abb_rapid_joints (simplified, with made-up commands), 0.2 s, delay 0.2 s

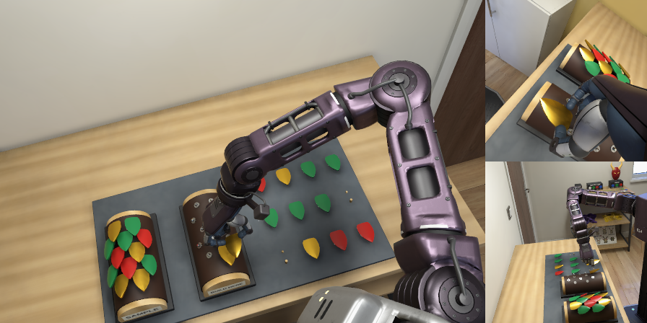R joints 107 44 -115 116 104 -49 5, 404 -69 133, -27 -13 -95, 42 88 -24, 16, tips 14 19 91, 14 58 91, 5 37 54, -9 34 49, -18 34 44. Torso joints 681. Base. Camera 70 112 961, 46 -32 -83, -66 -75 -8
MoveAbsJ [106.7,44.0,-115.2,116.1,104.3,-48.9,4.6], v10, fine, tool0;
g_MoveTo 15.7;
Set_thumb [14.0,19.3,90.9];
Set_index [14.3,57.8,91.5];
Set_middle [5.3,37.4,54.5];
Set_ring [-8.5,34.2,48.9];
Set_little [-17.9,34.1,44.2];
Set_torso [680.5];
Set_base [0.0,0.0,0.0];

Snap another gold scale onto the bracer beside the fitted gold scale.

MoveAbsJ [103.6,30.0,-115.4,103.7,107.2,-49.3,5.9], v300, fine, tool0;
g_MoveTo 0.8;
Set_thumb [13.8,22.5,89.3];
Set_index [15.1,52.8,89.5];
Set_middle [5.3,37.6,54.2];
Set_ring [-8.9,34.6,48.7];
Set_little [-17.7,34.3,43.8];
Set_base [0.1,0.2,0.0];
